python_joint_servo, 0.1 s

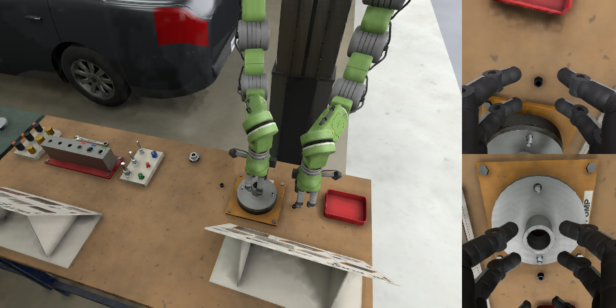R joints -16 26 -3 91 116 152 -47, 530 -70 101, -1 -1 -100, -100 1 1, 41, tips 18 -28 147, 18 28 147, -18 28 146, -18 -28 146. L joints -15 9 27 70 51 -135 -105, 527 83 72, 0 0 -100, 99 17 0, 36, tips 18 26 147, 18 -26 147, -18 -26 146, -18 26 147. Torso joints 847. Base. Camera 1067 32 885, -61 -21 -76, -28 96 -4
right.servo_j([-0.280, 0.451, -0.046, 1.588, 2.025, 2.657, -0.827])
right.gripper.move(0.041)
right.move_thumb(0.018, -0.028, 0.147)
right.move_index(0.018, 0.028, 0.147)
right.move_middle(-0.018, 0.028, 0.146)
right.move_ring(-0.018, -0.028, 0.146)
left.servo_j([-0.254, 0.161, 0.470, 1.228, 0.882, -2.360, -1.840])
left.gripper.move(0.036)
left.move_thumb(0.018, 0.026, 0.147)
left.move_index(0.018, -0.026, 0.147)
left.move_middle(-0.018, -0.026, 0.146)
left.move_ring(-0.018, 0.026, 0.147)
torso.move(0.847)
base.move(0.000, 0.000, 0.000)

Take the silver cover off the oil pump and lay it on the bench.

right.servo_j([-0.283, 0.452, -0.078, 1.578, 2.120, 2.549, -0.728])
right.move_index(0.018, 0.029, 0.147)
right.move_ring(-0.018, -0.029, 0.147)
left.move_thumb(0.018, 0.025, 0.147)
left.move_ring(-0.018, 0.026, 0.146)
